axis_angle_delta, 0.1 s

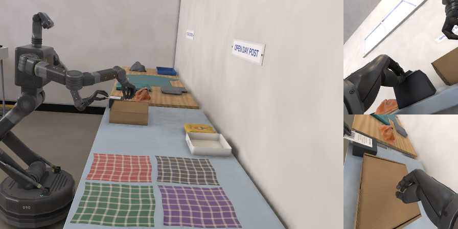R 617 -66 157, 5 7 -100, 57 81 9, 5, tips 15 37 124, 21 57 126, 4 56 125, -13 57 122, -28 59 109. L 455 235 76, 100 0 -9, -9 0 -100, 0, tips 15 -42 124, 21 -53 125, 4 -54 125, -13 -52 123, -28 -51 109. Base. Camera 666 -2190 674, 12 95 -28, 99 -10 10

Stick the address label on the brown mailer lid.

right position: 0.0 0.0 0.0; gripper: 0.5; thumb: 0.0 0.0 0.0; index: 0.0 0.0 0.0; middle: 0.0 0.1 0.0; ring: 0.0 0.0 0.0; little: 0.0 0.0 0.0
left position: 0.0 0.0 0.0; rotation: -0.22 0.97 -0.12 0.3; thumb: 0.1 -1.4 -0.5; index: -0.1 0.7 -0.3; middle: 0.0 0.3 -0.1; ring: 0.1 0.3 -0.2; little: 0.1 -0.1 0.0
base: 0.0 0.0 0.0
